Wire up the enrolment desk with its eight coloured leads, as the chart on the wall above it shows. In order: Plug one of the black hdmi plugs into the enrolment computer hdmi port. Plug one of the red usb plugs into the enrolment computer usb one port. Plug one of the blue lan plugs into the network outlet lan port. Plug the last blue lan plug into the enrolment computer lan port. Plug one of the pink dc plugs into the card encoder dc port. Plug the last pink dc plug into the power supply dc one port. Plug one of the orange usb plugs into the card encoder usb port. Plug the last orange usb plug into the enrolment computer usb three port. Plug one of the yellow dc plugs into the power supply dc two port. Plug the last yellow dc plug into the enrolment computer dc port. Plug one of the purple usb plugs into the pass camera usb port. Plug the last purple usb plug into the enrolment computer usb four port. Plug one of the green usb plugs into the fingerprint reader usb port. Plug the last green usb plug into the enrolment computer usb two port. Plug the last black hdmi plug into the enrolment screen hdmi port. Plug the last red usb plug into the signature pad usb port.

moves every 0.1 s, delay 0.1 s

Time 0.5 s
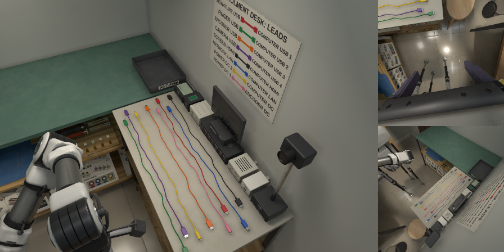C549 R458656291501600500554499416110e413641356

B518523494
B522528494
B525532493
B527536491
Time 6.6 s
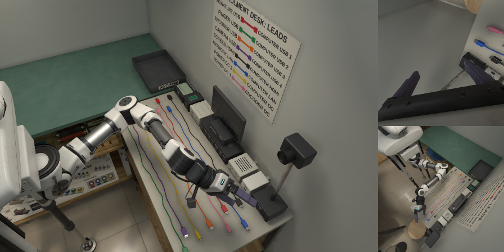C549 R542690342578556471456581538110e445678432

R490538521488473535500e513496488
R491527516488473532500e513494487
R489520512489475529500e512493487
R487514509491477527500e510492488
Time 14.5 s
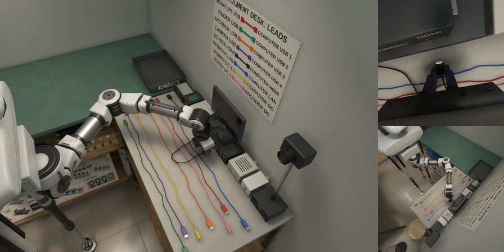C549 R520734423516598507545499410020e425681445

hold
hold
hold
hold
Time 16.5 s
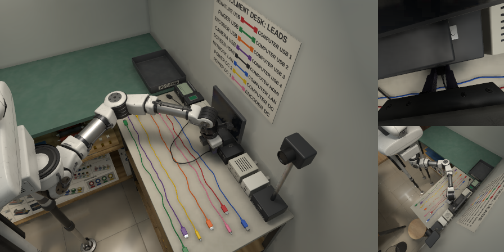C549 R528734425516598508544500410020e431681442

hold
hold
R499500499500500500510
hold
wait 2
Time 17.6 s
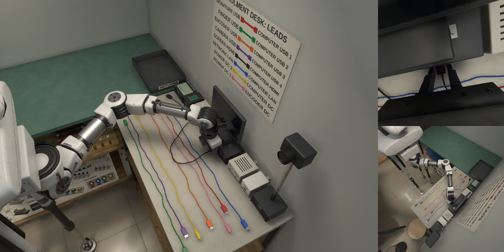C549 R527732425516598508544500410030e430680442

R495479486500507500500e497488500
R496483481500512500500e499489499
R497489476500516501500
R499495473500519501500
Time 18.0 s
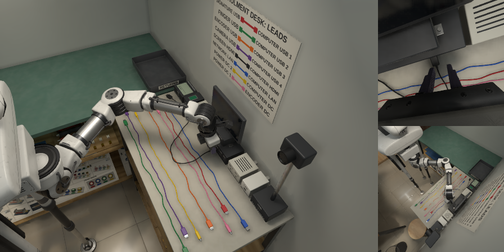C549 R525725418517598506532500405027e430676442

R500497471500519500500
R501499471500519500500
R503500471500520500500e509500495
R505501472499520500500
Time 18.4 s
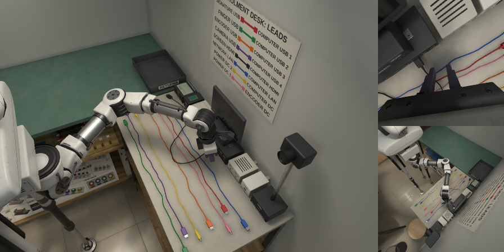C549 R525723406517598501504500400027e433677440

R506500472499519500500
R507501472500519500500
R508500472500519500500
R509500473500519500500e516500489
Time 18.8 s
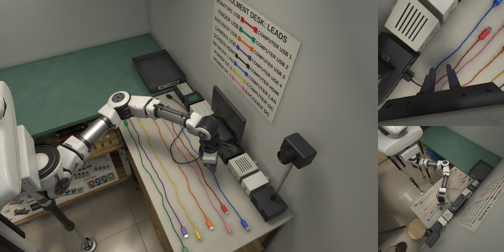C549 R527724395517598496478500402027e437678438

R509500474500519500500
R508501473500520500500
R508502473500519500500
R507504473500519500500
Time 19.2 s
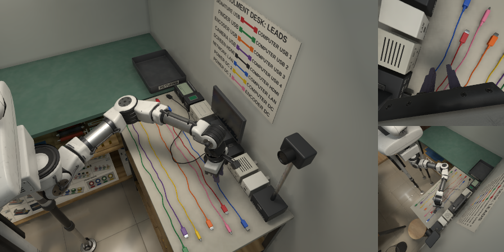C549 R531724383515599491451500413027e444679433

R506505473500519500500e515502487
R506505473500519499500e513502488
R505506473500519499500e514504487
R504507474500519500500e513505487
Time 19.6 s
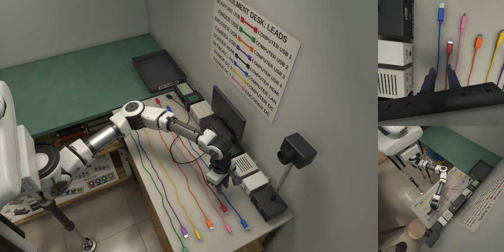C549 R534726372512598488428500431027e451681427

R503507477500518500500
R502506482500515500500
R501504489500509500500
R500502495500504500500
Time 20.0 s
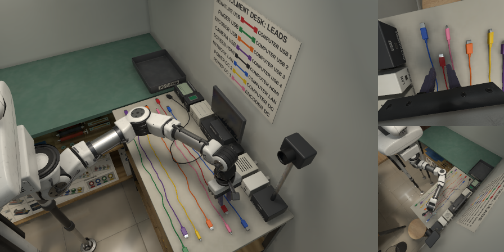C549 R535729362508599485412500452027e456683422

R500500498
hold
hold
R500500500
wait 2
R500506499
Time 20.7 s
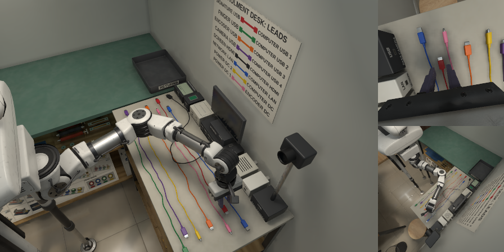C549 R535729360508599485411500455027e457683421

R500511499
R500514499
R500514499500501500500
R500514499
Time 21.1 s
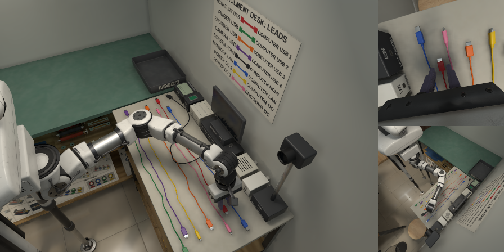C549 R535733360508599485411500455027e457687421

R500513500
R500510500e499502501
R500507500
hold
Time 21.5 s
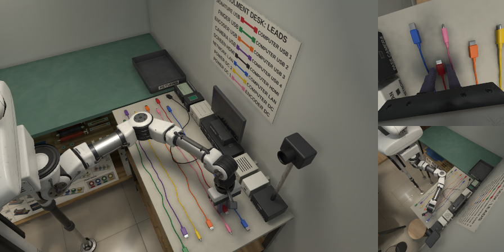C549 R535738360508598484410500456027e457688421

R500502500
R500502500500500500473
hold
hold
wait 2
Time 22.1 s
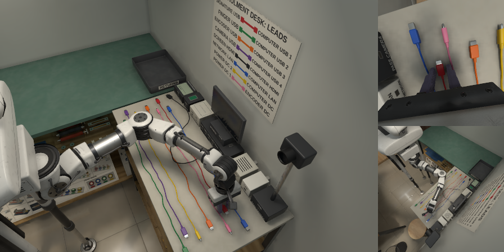C549 R535739360508598484410500456022e457688421

hold
hold
hold
R497492500500499500500
R493482501500497500500
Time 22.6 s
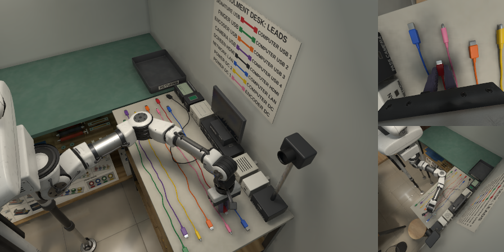C549 R535738360507598484410500456016e457688421

R484475509500492500500
R477476520500487500500e478486522
R473485530500484500500e470490528
R471494535500482501500e466495529
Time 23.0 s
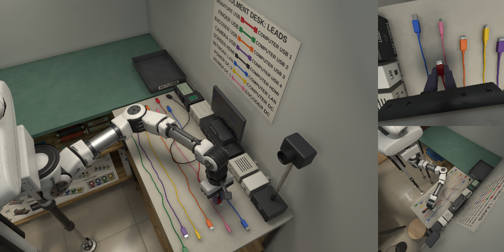C549 R526729367511598486420501441016e448683430

R471498537499482501500e464499528
R471498538499482501500e462497526
R472498540500481501500
R473498541500481501500
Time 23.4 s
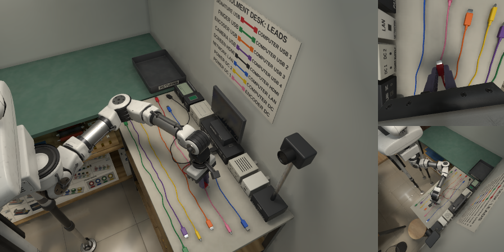C549 R513728384514598489439500421016e432682442

R477498542500481500500
R480499544500481500500e463497515
R484499546500481501500
R488498547500482501500
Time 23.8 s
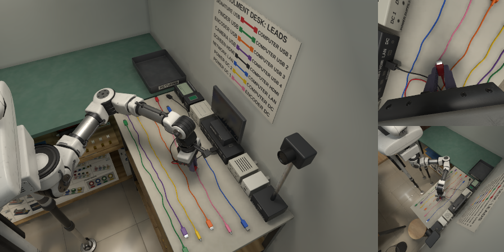C549 R505727403516598493464499407016e416682449

R493498548501482500500
R496499549501481500500e479496505
R499499548500481500500
R503499549500481500500
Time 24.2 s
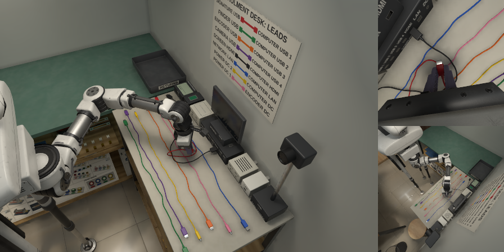C549 R503726424517598498492499400016e407681451

R505500549501481500500
R505500548501481500500e498496500
R505503546500481500500e499498500
R506508542500482500500e504500499
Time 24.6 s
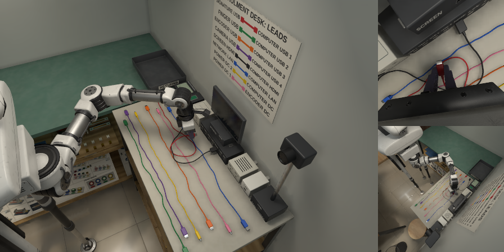C549 R505727445517599503520499402016e406681451

R507515529501482500500
R506518515501483500500
R504513505501489500500
R502507502500494500500
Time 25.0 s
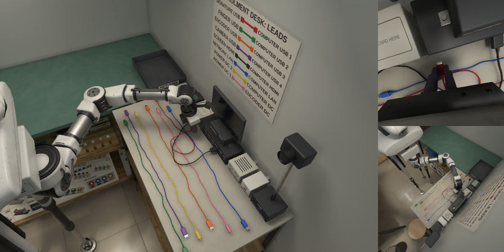C549 R508733453515599507542500409016e409683451

R501503500
hold
R500501500
hold
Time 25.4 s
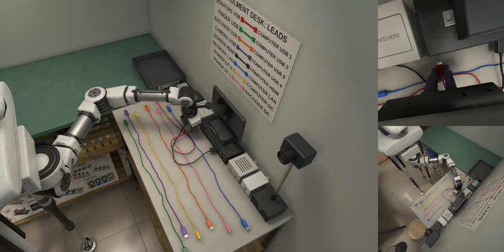C549 R508734453515599507544500410016e409683451

hold
hold
R503500498501499499500
R506500497
R508501498
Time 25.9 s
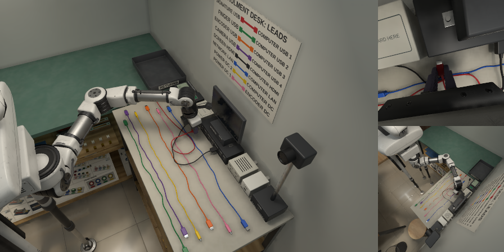C549 R509734453516598508545500411016e409684451

R508501501
R507500503
R506499503
R506500503
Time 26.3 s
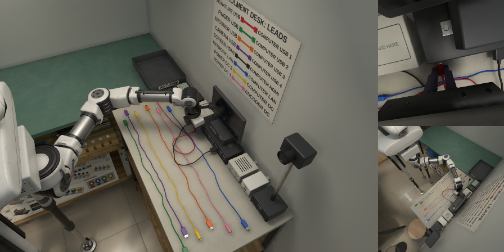C549 R512734453516598508545500411016e412684450

R507501503
R507501504
R508501504
R508501504
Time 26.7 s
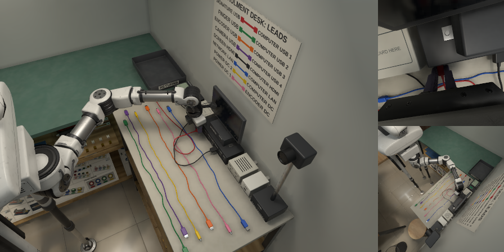C549 R513734454515599507545500411016e414684449

hold
R502501501
R499501499
hold
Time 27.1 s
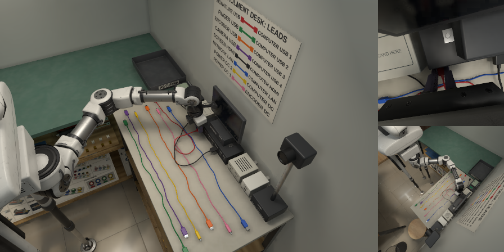C549 R514734454515598508545500411016e415684449

hold
R499500499500500500510
hold
hold
